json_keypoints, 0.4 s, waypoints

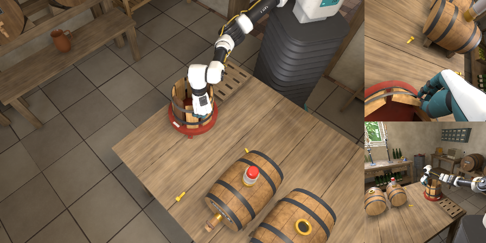R 390 -666 937, -34 -14 -93, 90 22 -36, 1, tips 16 36 124, 25 54 127, 3 52 125, -13 47 122, -27 49 109. Base. Camera 1023 -812 1909, -52 5 -85, 17 98 -5
{"arm": {"points": [431.2, -649.7, 1048.9, 380.5, -668.6, 941.2, 399.9, -663.9, 933.4], "thumb": [16.3, 36.4, 124.3], "index": [25.0, 53.9, 126.6], "middle": [3.4, 51.9, 125.5], "ring": [-12.9, 47.0, 122.0], "little": [-27.5, 49.4, 109.0]}, "base": [0.0, 0.0, 0.000]}

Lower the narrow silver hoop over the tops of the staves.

{"arm": {"points": [430.8, -648.7, 1048.1, 372.6, -669.8, 943.6, 405.9, -661.8, 929.9], "thumb": [14.8, 29.1, 124.0], "index": [22.7, 62.0, 126.5], "middle": [3.4, 59.9, 125.5], "ring": [-12.9, 58.9, 121.3], "little": [-28.4, 59.4, 109.0]}, "base": [0.1, 0.1, 0.000]}
